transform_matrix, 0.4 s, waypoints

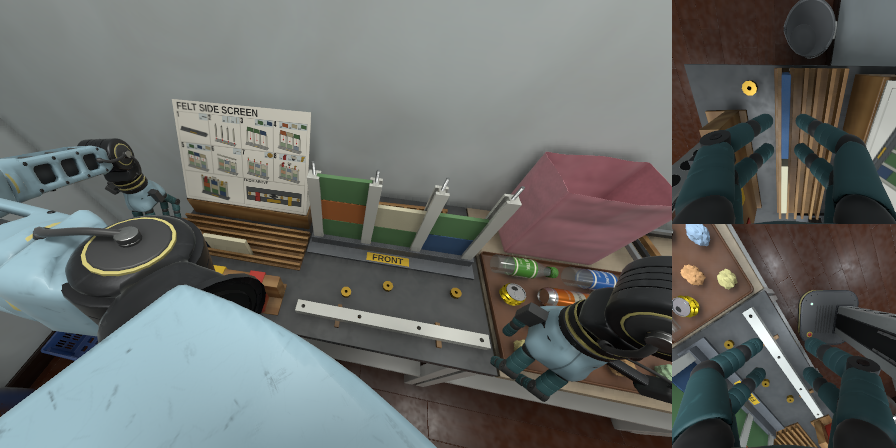R 346 -124 238, 0 0 -100, -100 0 0, 42, tips 18 -29 131, 19 29 131, -19 29 131, -19 -29 131. L 115 687 134, 0 -1 -100, 87 50 -1, 23, tips 19 20 131, 19 -19 131, -19 -19 131, -19 20 131. Base. Head 41 52. Camera 108 51 663, 46 40 -79, 65 -76 0
right matrix: 0.004 -1.000 0.001 0.346 -1.000 -0.004 -0.005 -0.124 0.005 -0.001 -1.000 0.238; gripper: 0.042; thumb: 0.018 -0.029 0.131; index: 0.019 0.029 0.131; middle: -0.019 0.029 0.131; ring: -0.019 -0.029 0.131
left matrix: -0.499 0.866 0.000 0.115 0.866 0.499 -0.010 0.687 -0.009 -0.005 -1.000 0.134; gripper: 0.023; thumb: 0.019 0.020 0.131; index: 0.019 -0.019 0.131; middle: -0.019 -0.019 0.131; ring: -0.019 0.020 0.131
base: 0.000 0.000 0.000
head: 0.707 0.913

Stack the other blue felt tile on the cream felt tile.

right matrix: 0.004 -1.000 0.001 0.346 -1.000 -0.004 -0.004 -0.124 0.005 -0.001 -1.000 0.238; ring: -0.019 -0.031 0.131
left matrix: -0.502 0.865 0.003 0.111 0.865 0.502 -0.004 0.699 -0.005 0.001 -1.000 0.128; ring: -0.019 0.020 0.130
